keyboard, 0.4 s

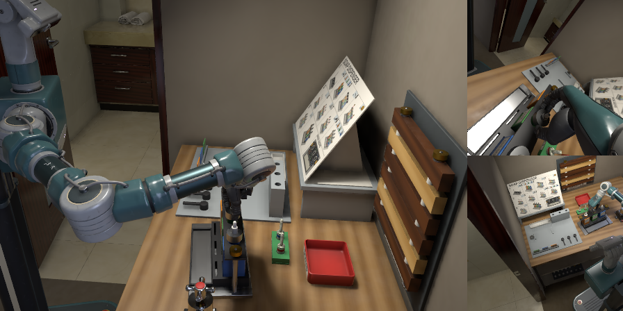R 12 596 837, 0 100 2, -22 -2 97, 33, tips 15 22 124, 24 69 125, 6 70 125, -10 40 66, -22 40 59. Base. Camera 750, 1 47 88, 100 -2 0

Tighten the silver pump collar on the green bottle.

> e5 x18 thumb 2 17 -4 index -1 -7 -2 middle -1 -6 -2 ring 0 0 -2 little 1 0 -2
